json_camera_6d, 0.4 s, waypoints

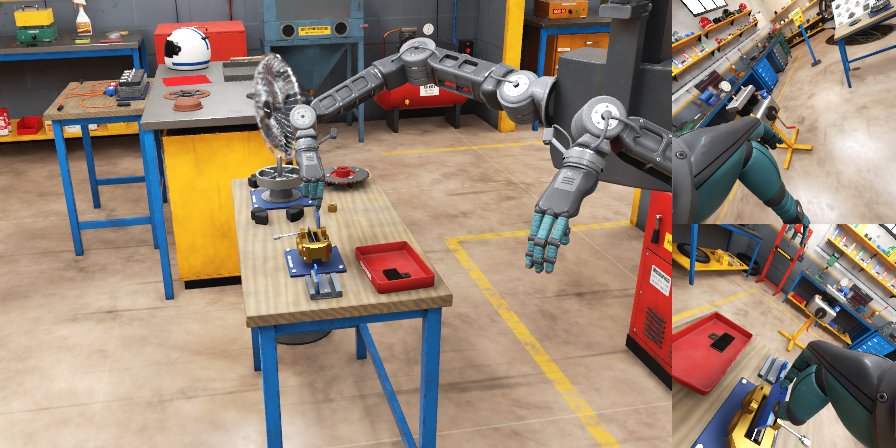R -51 -53 1870, 2 92 39, 17 38 -91, 10, tips 15 30 124, 15 64 125, 6 45 63, -10 43 56. L 351 43 1172, 2 92 39, 65 -31 69, 96, tips 15 12 123, 21 -106 124, 4 -106 125, -13 -107 122. Camera 850, -2 -92 -39
{"right": {"position": [-0.051, -0.053, 1.870], "rotation": [0.986, -0.079, 0.148, 0.168, 0.385, -0.908], "gripper": 0.010, "thumb": [0.015, 0.030, 0.124], "index": [0.015, 0.064, 0.125], "middle": [0.006, 0.045, 0.063], "ring": [-0.010, 0.043, 0.056]}, "left": {"position": [0.351, 0.043, 1.172], "rotation": [-0.760, -0.239, 0.605, 0.650, -0.309, 0.695], "gripper": 0.096, "thumb": [0.015, 0.012, 0.123], "index": [0.021, -0.106, 0.124], "middle": [0.004, -0.106, 0.125], "ring": [-0.013, -0.107, 0.122]}}

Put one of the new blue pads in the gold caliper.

{"right": {"position": [-0.050, -0.023, 1.885], "rotation": [0.987, -0.047, 0.153, 0.159, 0.395, -0.905], "gripper": 0.000, "thumb": [0.016, 0.043, 0.120], "index": [0.017, 0.052, 0.121], "middle": [0.006, 0.045, 0.063], "ring": [-0.010, 0.043, 0.056]}, "left": {"position": [0.352, 0.043, 1.172], "rotation": [-0.760, -0.239, 0.605, 0.650, -0.309, 0.694], "gripper": 0.096, "thumb": [0.015, 0.012, 0.123], "index": [0.021, -0.106, 0.124], "middle": [0.004, -0.106, 0.125], "ring": [-0.013, -0.107, 0.122]}}
